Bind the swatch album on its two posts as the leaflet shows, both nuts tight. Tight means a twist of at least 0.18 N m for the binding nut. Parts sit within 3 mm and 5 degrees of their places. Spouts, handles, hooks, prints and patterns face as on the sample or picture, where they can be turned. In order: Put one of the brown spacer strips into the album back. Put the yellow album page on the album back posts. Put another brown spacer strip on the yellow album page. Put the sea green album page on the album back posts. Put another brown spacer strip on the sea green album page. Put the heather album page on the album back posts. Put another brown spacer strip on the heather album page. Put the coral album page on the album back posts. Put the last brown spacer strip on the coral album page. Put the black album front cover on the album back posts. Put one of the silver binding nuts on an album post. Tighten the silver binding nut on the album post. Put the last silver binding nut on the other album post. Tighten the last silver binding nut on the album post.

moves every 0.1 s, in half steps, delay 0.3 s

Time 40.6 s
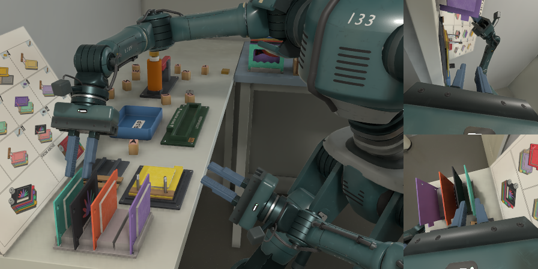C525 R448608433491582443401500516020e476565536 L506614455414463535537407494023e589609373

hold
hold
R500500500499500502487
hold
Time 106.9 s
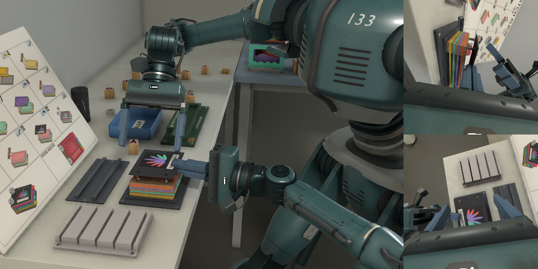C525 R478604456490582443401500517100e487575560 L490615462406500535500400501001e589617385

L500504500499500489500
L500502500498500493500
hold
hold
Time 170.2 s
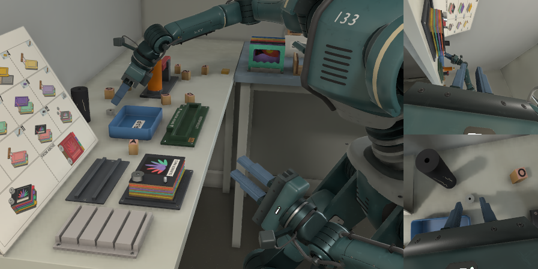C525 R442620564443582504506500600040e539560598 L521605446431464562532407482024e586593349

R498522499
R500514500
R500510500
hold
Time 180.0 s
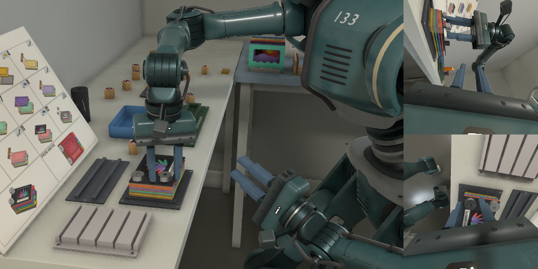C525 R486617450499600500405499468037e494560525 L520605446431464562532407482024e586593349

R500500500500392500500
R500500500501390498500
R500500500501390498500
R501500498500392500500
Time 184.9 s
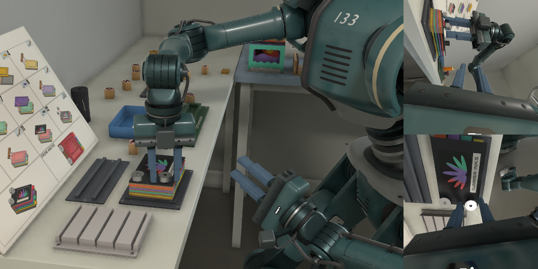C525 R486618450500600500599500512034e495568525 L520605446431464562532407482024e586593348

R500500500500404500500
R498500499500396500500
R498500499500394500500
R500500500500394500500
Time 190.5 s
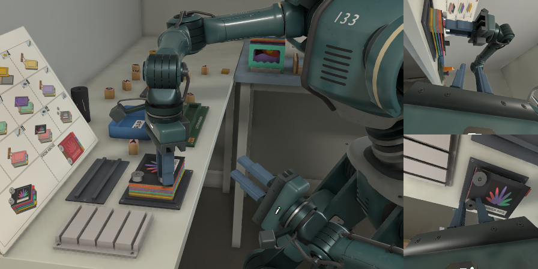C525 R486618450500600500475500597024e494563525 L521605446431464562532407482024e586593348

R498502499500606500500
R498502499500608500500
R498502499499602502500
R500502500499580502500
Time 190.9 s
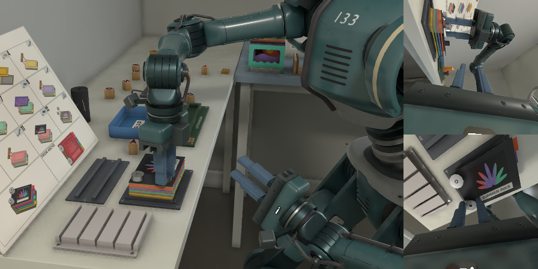C525 R486618450500600500551500586024e495566525 L521605446431464562532407482024e586593348

R500502500500552500510
R500502500500526500500
hold
hold
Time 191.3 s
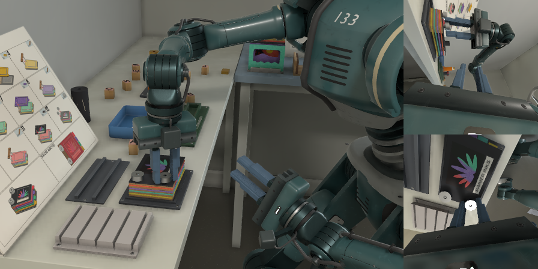C525 R486618450500600500595500532024e495568525 L521605446431464562532407482024e586593348

hold
hold
R498498499500474500500
R498500499500444500500
R500500500500416500500
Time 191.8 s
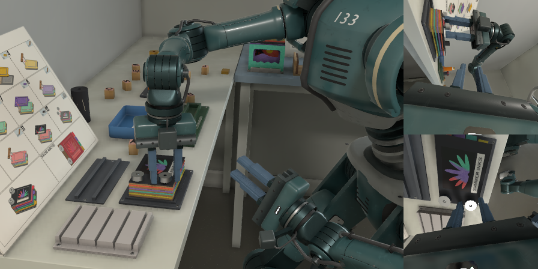C525 R486618450500600500598500520034e495568524 L520605446431464562532407482024e586593348

R502500501501398498500
R500500500501392498500
R500500500500390500500
R500500500500388500500
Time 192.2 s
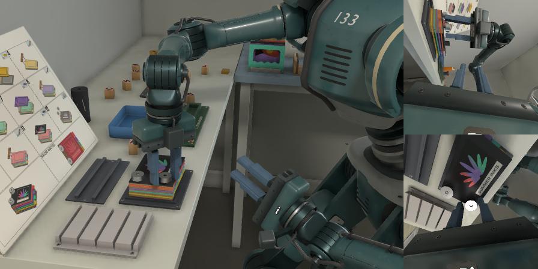C525 R486618449500600500578501563034e495567525 L520605446431464562532407482024e586593348

R500500500500388500500
R500500500500388500500
R500498500500388500500
R500498500500390500500
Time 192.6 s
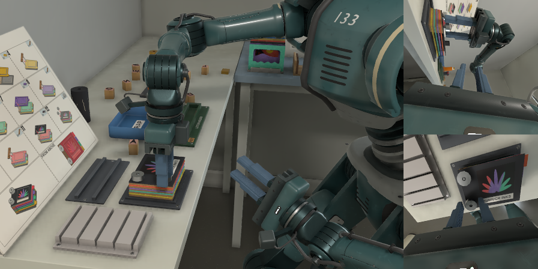C525 R486618450500600500507500600034e495565525 L520605446431464562532407482024e586593348

R500500500501390498500
R500500500501388498500
R500500500500388500500
R500500500500388500500
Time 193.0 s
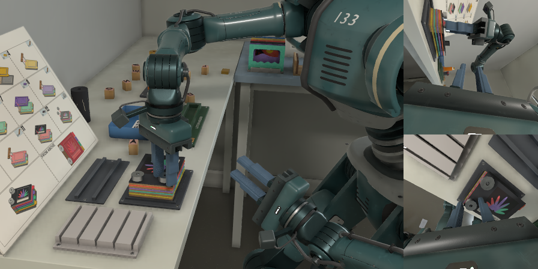C525 R486618450500600500432500573034e494562525 L520605446431464562532407482024e586593348

R500500500500390500500
R500500500500390500500
R499500502500388500500
R499500502501388498500
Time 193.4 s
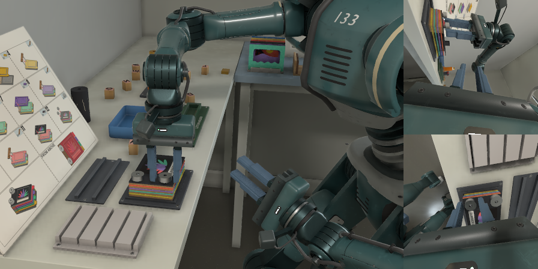C525 R486618450500600500400500499034e494561525 L520605446431464562532407482024e586593348

R500500500501390498500
R501500498500390500500
R500500500500388500500
R500500500500388500500
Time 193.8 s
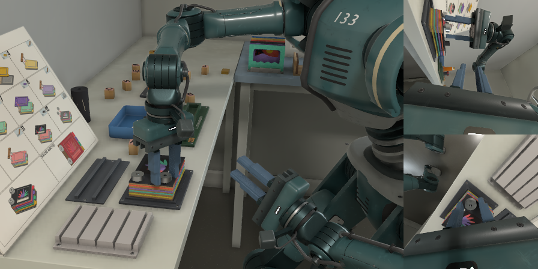C525 R486618450500600500433500426034e494559525 L520605446431464562532407482024e586593348

R500500500500390500500
R500500500502396501500
R500500500502408501500
R500500500501428498500
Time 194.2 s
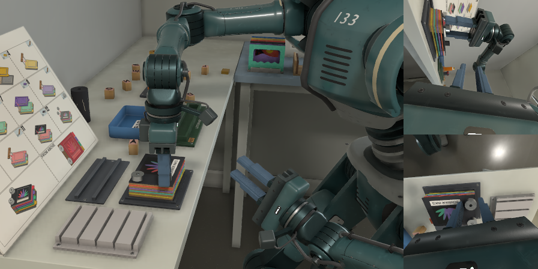C525 R486618450500600499509499400034e494558525 L520605446431464562532407482024e586593348

R500500500501450498488
R498500499500482500500
R500500500500512500500
R499500502500552500500
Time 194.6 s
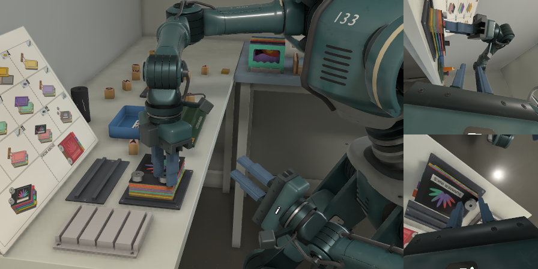C525 R486618450500600500565500424034e494557525 L520605446431464562532407482024e586593348

R499500502500588500500
R500500500499604502500
R500500500499606502500
R500500500500606500500
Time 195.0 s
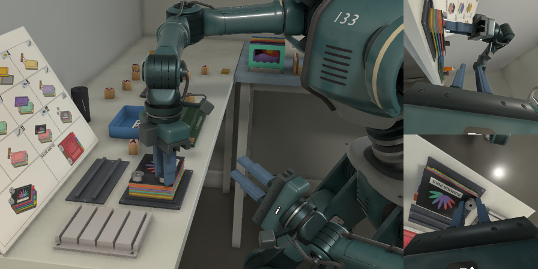C525 R486618450500600500548500412024e494557525 L520605446431464562532407482024e586593348

R500500500500608500500
R500500500499608502500
R501500498499606502500
R501500498499606502500
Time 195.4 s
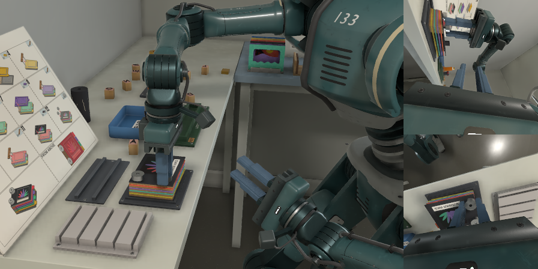C525 R486618450500600500471500404024e494558525 L520605446431464562532407482024e586593348

R500500500499606502500
R500500500499606502500
R498500499500608500500
R498500499500608500500
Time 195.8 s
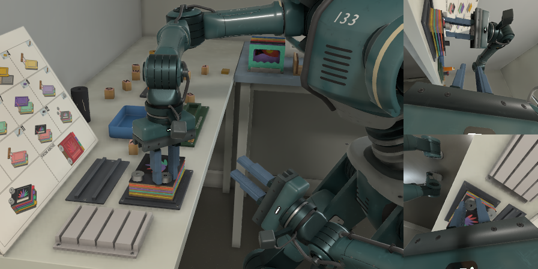C525 R486618450500600500412500453024e494560525 L520605446431464562532407482024e586593348

R498500499499606502500
R498500499499606502500
R498500499499606502500
R498500499501606502500
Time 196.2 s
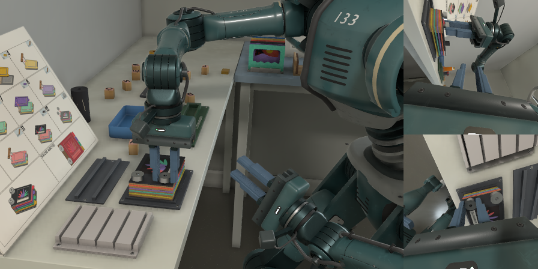C525 R486618450501600500405501530024e494561525 L520605446431464562532407482024e586593348

R498500499501608502500
R498500499499608502500
R498500499499606502500
R498500499499606502500
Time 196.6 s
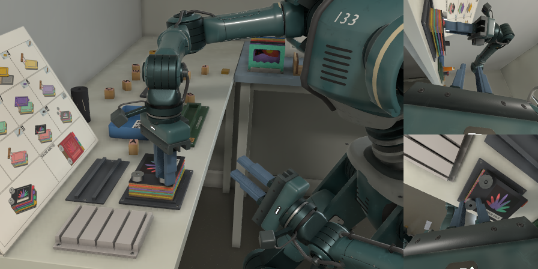C525 R486618450500600500454500589024e494563525 L520605446431464562532407482024e586593348

R498502499499608502500
R498502499499608502500
R498500501500606500500
R498500501500606500500
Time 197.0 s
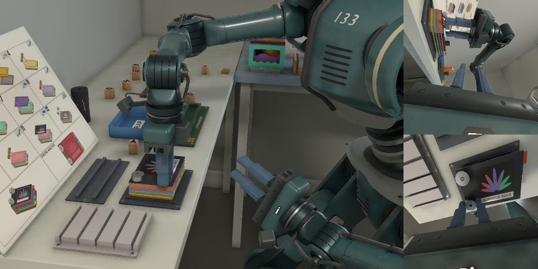C525 R486618450500600499531500595024e495565525 L520605446431464562532407482024e586593348

R498502501502602501500
R498502499502580501500
R500502500500552500510
R499502502499526502500
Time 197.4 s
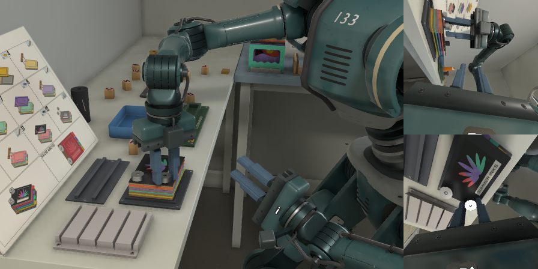C525 R486618450500600499589500545024e495567525 L521605446431464562532407482024e586593348

hold
hold
hold
hold
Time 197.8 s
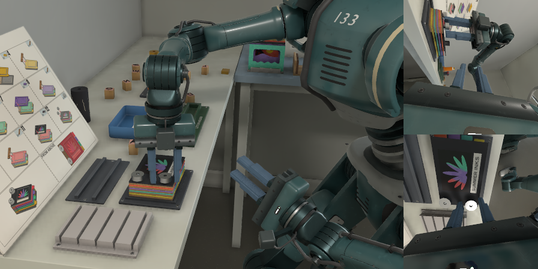C525 R486618450500600499599501513034e495569525 L520605446431464562532407482024e586593348

R500500500501474498500
R500500500501446498500
R501500498500420500500
R501500498500404500500
R500498500500396500500
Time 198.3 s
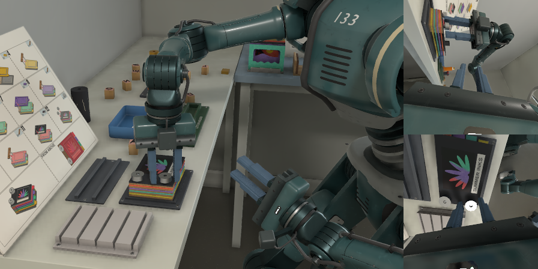C525 R486618450500600500597500526034e495569525 L520605446431464562532407482024e586593348

R499500502500394500500
R500500500500394500500
R501500498501394498500
R500500500501394498500
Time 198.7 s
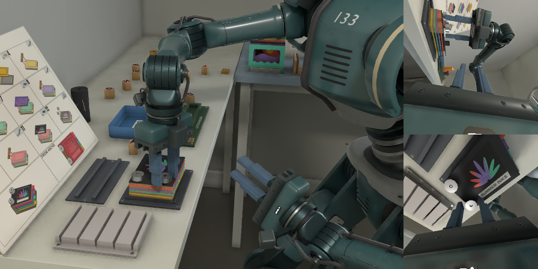C525 R486618450500600500557501582034e495566525 L520605446431464562532407482024e586593348

R499500502500394500500
R500500500500392500500
R500500500500392500500
R500500500500394500500
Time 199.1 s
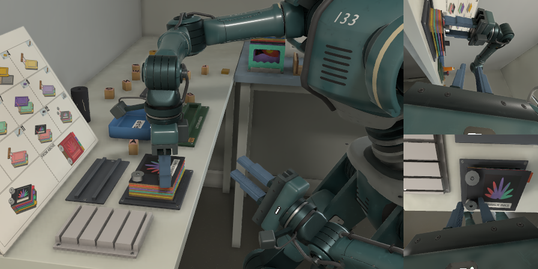C525 R486618450500600500482500598034e494564525 L520605446431464562532407482024e586593348

R500498500500394500500
R500498500500394500500
R500500500501394498500
R500502500501394498500
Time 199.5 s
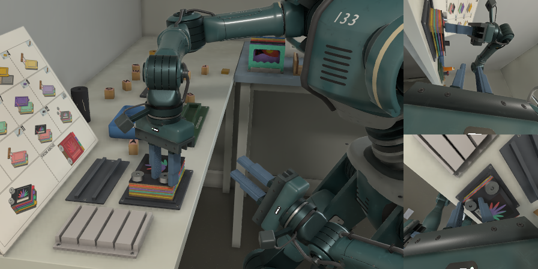C525 R486618450500600500417500556034e494562525 L520605446431464562532407482024e586593348

R500500500500394500500
R500500500500394500500
R500500500500394500500
R500500500500394500500
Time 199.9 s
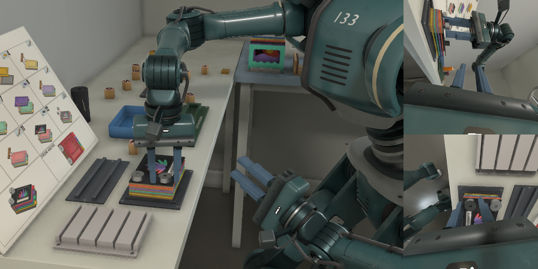C525 R486618450500600500402500480034e494560525 L520605446431464562532407482024e586593348

R499500502500394500500
R500500500501394498500
R500500500501394498500
R500500500500392500500
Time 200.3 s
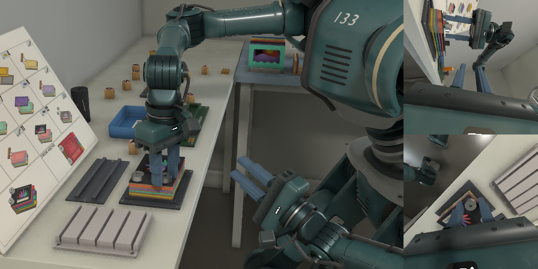C525 R486618450499600500445499417034e494559525 L520605446431464562532407482024e586593348

R500500500500394500500
R500500500502394501500
R498500499502394501500
R500498500500400500500
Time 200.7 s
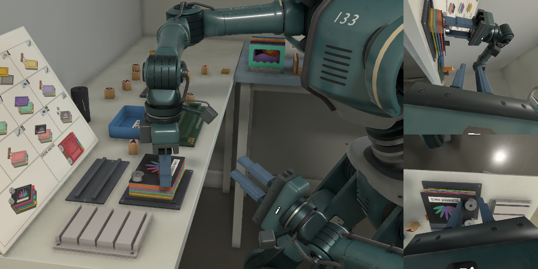C525 R486618450500600499521499402034e494558525 L520605446431464562532407482024e586593348

R500500500501410498500
R500500500501432498500
R500500500500454500488
R500500500500482500500
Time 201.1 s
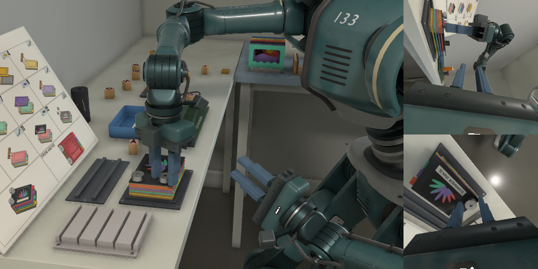C525 R486618450500600500582500443034e494557525 L520605446431464562532407482024e586593348

R500500500500512500500
R498500499500554500500
R498500499500588500500
R498500499499604502500
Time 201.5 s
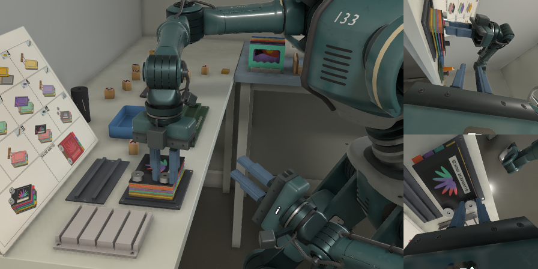C525 R486618450500600500594500466024e494557525 L521605446431464562532407482024e586593348

R499500502499608502500
R498500501499608502500
R498500499500606500500
R498500499499606502500
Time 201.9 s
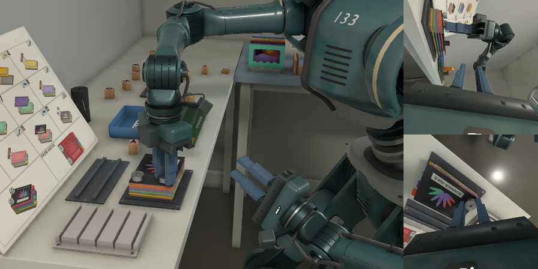C525 R486618450500600500556500417024e494557525 L520605446431464562532407482024e586593348

R500500500499608502500
R500500500499606502500
R500500500500606500500
R500500500500606500500
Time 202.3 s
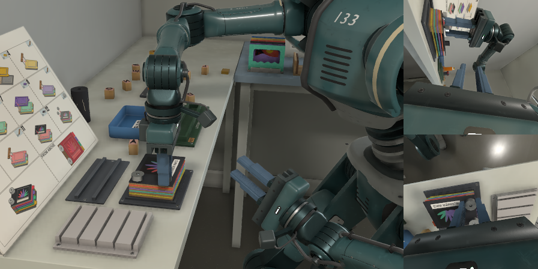C525 R486618450500600500480500402024e494558525 L520605446431464562532407482024e586593348

R500500500499608502500
R500500500499608502500
R498500499499606502500
R498500499499606502500
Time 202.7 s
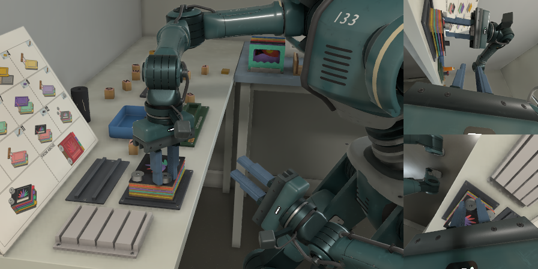C525 R486618450500600500416500445024e494560525 L520605446431464562532407482024e586593348

R498502499499606502500
R498502499499606502500
R498502499499608502500
R498502499499608502500
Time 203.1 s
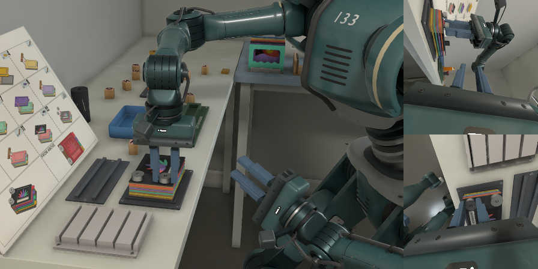C525 R486618450500600500402500521024e494561525 L521605446431464562532407482024e586593348

R498502499499606502500
R498502499499606502500
R498502499499606502500
R498502499502606501500
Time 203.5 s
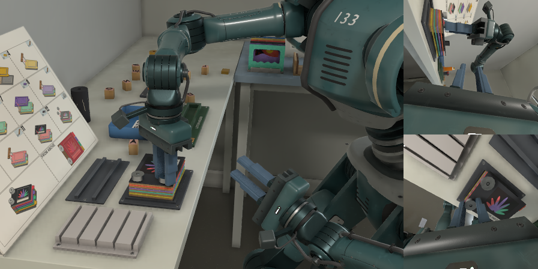C525 R486618450500600499447501585024e494563525 L521605446431464562532407482024e586593348

R498502499502608501500
R498502499499608502500
R498502499499606502500
R498502499499606502500
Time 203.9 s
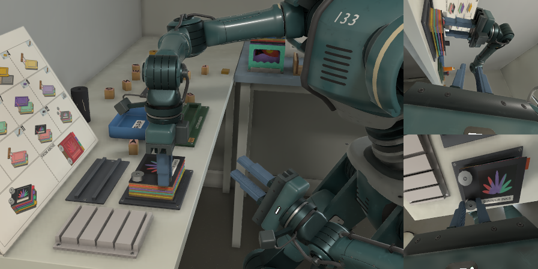C525 R486618450500600500523500597024e495565525 L521605446431464562532407482024e586593348

R498502499499602502500
R498502499500580500500
R498502499500552500510
R498502499500526500500
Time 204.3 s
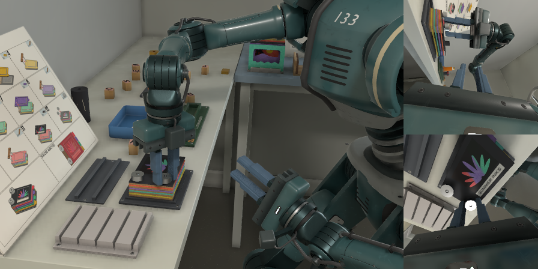C525 R486618450500600500585500552024e495567525 L521605446431464562532407482024e586593348

hold
hold
hold
hold
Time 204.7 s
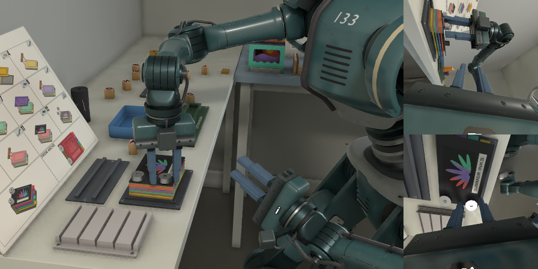C525 R486618450500600500598500521034e495569524 L520605446431464562532407482024e586593348

R502500501500472500500
R502500501500444500500
R500500500500418500500
R500500500500398500500
R500498500500390500500
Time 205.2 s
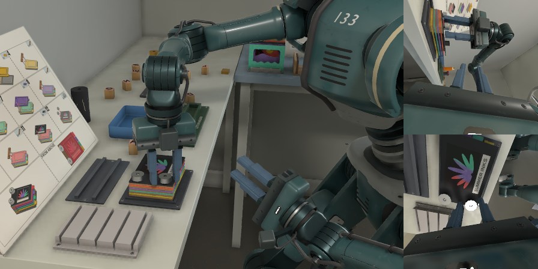C525 R486618450500600500594500535034e495569524 L520605446431464562532407482024e586593348

R500500500500390500500
R500500500500390500500
R500500500501388498500
R500500500501388498500
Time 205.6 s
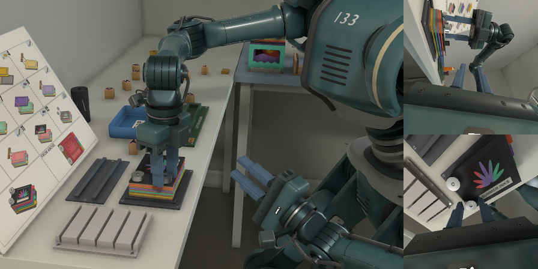C525 R486618450500600500546500589034e495566525 L520605446431464562532407482024e586593348

R500500500500388500500
R500500500500390500500
R500500500500390500500
R500500500500388500500
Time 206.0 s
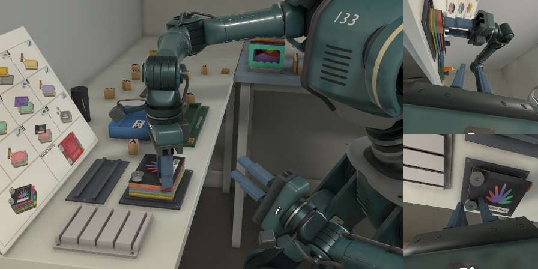C525 R486618450500600500465500594034e494564525 L520605446431464562532407482024e586593348

R500498500500388500500
R500498500500390500500
R500500500501390498500
R500502500501388498500
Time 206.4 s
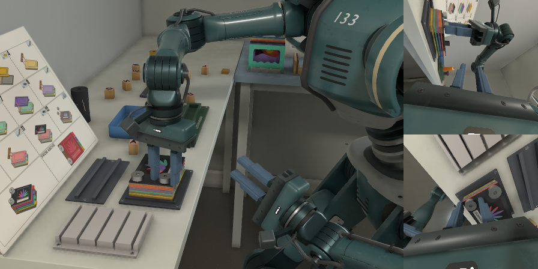C525 R486618450500600500408500538034e494562525 L520605446431464562532407482024e586593348

R500500500500388500500
R500500500500390500500
R499500502500390500500
R500500500500388500500
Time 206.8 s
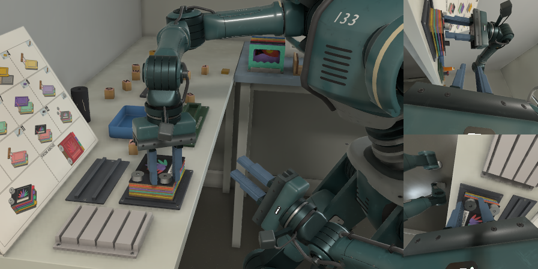C525 R486618450500600500409500458034e494560525 L520605446431464562532407482024e586593348

R500500500501388498500
R500500500502388499500
R498500499500390500500
R500500500500396500500
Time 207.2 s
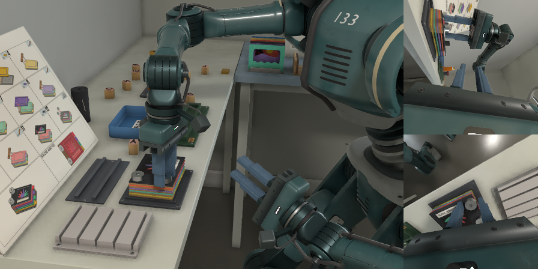C525 R486618450500600499469499405034e494559525 L520605446431464562532407482024e586593348

R499500502500408500500
R500500500500428500500
R500500500500452500487
R500500500500480500500
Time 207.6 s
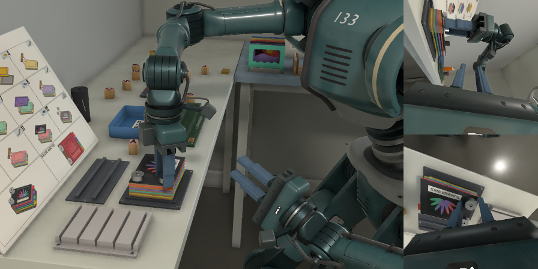C525 R486618450500600500546500411034e494558525 L520605446431464562532407482024e586593348

R500500500500510500500
R498500499500554500500
R498500499500590500500
R500500500500604500496
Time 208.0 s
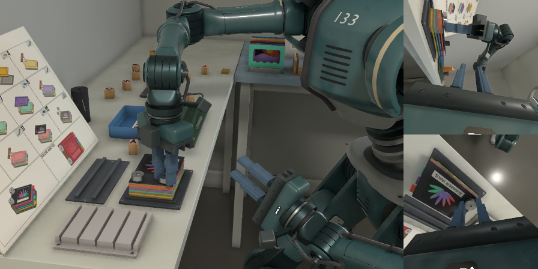C525 R486618450500600499569500427024e494557525 L520605446431464562532407482024e586593348

R500500500500606500500
R500500500500606500500
R500500500500608500500
R500500500499608502500
